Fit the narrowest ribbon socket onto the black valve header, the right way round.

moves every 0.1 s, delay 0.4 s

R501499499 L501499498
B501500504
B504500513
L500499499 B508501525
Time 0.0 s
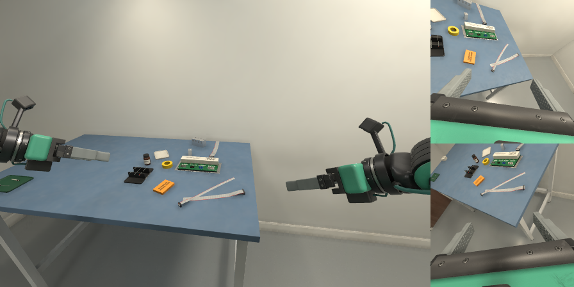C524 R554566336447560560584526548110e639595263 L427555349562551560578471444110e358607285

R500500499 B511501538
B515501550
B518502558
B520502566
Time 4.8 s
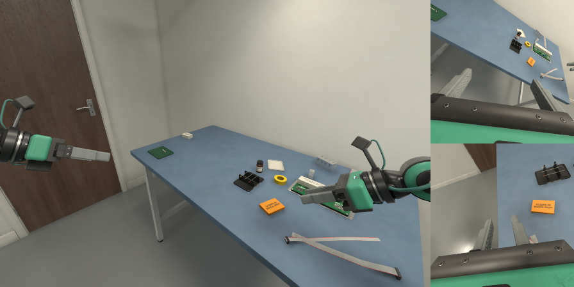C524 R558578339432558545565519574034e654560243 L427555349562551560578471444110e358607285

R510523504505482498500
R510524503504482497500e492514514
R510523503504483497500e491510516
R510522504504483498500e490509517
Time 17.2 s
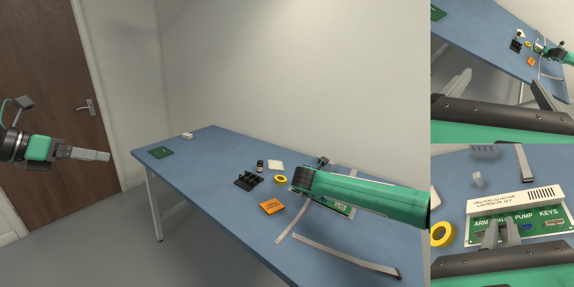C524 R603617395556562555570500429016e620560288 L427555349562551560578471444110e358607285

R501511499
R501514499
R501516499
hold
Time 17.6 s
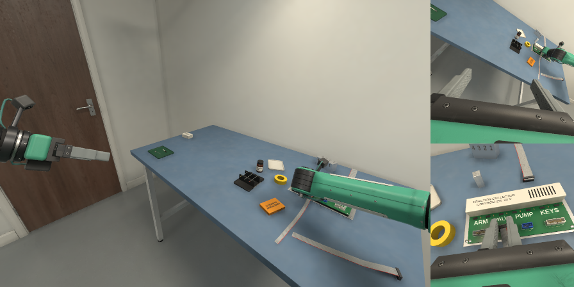C524 R603618395556561556570500429016e620559288 L427555349562551560578471444110e359607285

hold
R501506498
R501503498
R501499498
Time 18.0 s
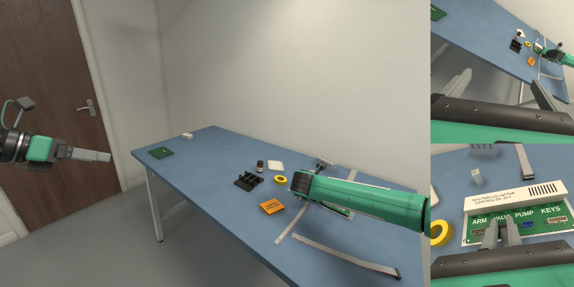C524 R603621395557560556570500429017e620561289 L427556349562551560578471444110e359607285

R501497498
R500496498
hold
hold
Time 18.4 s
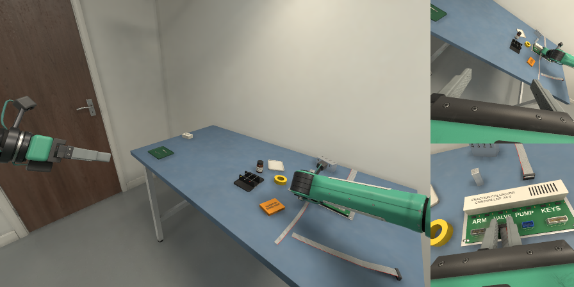C524 R603621395556561556570500429016e620561288 L427556349562551560578471444110e359607285

R500496498500500500518
hold
R500497498
hold
R501498499
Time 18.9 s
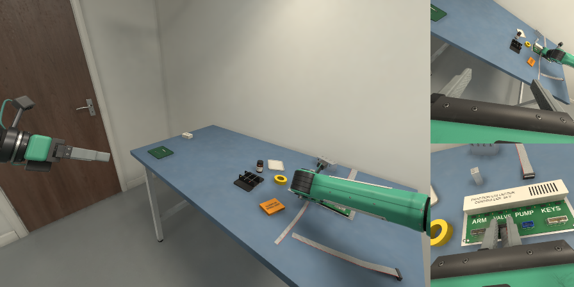C524 R603620394556562555570500429016e620561288 L427556349562551560578471444110e358607284

R501493499
R499486497
R495480493
R489477487
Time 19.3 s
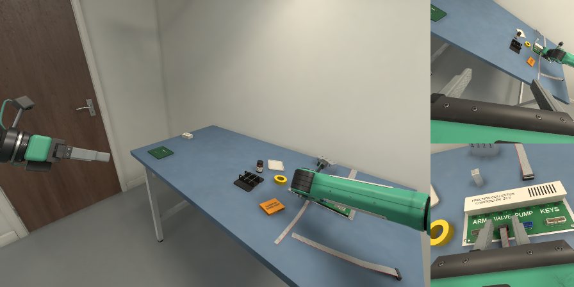C524 R603620395556562555570500429034e620560288 L427556349562551560578471444110e359607285

R482475481
R479475478
R480477479e498482498
R485483483500501500500e497485499
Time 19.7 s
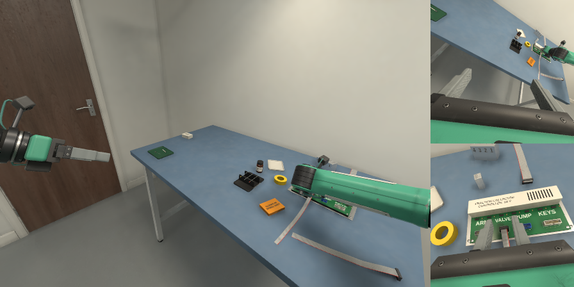C524 R602614393556562555570500429034e620558287 L427556349562551560578471444110e358607284

R490488488e498494500
R495494493e499500501
R499497497e499500501
hold
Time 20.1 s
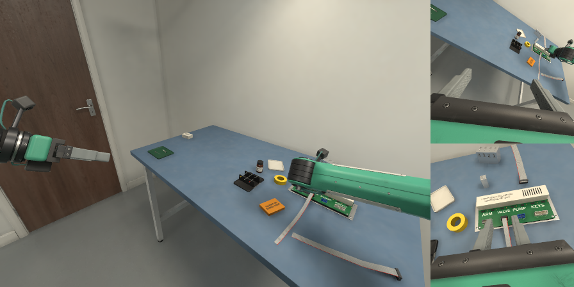C524 R593604385556562555570500429034e621550285 L427556349562551560578471444110e358607285

hold
hold
hold
hold
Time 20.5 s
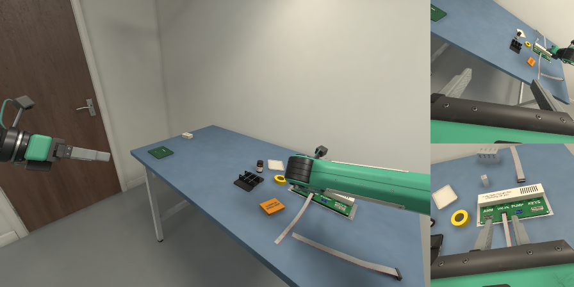C524 R590601382556562555570500429034e621548285 L427556349562551560578471444110e358607285

hold
hold
hold
hold
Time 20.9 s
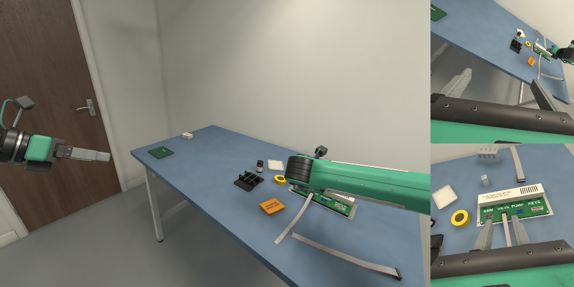C524 R590601382556562555570500429034e621548285 L427556349562551560578471444110e359607285

hold
hold
hold
hold
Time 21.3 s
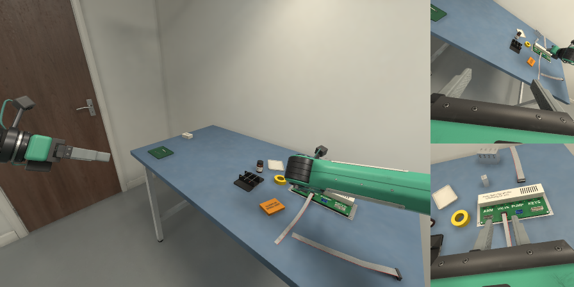C524 R590601382556562555570500429034e621548285 L427556349562551560578471444110e359607285

done
